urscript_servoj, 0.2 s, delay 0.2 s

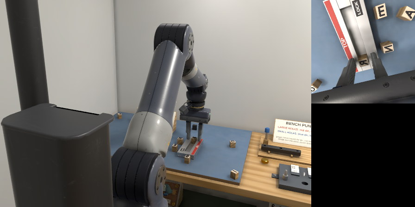R joints -3 47 69 0 63 0, 594 33 49, 0 0 -100, -5 100 0, 34. Torso joints 477. Base. Camera -446 -283 537, 86 40 -31, 42 -91 0
servoj([-0.0601, 0.8254, 1.2113, 0.0039, 1.1050, 0.0072])
rq_move(177)
set_torso([0.477])
set_base([0.000, 0.000, 0.0000])

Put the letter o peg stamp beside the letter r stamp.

servoj([-0.0026, 0.8183, 1.1588, 0.0017, 1.1587, -0.1343])
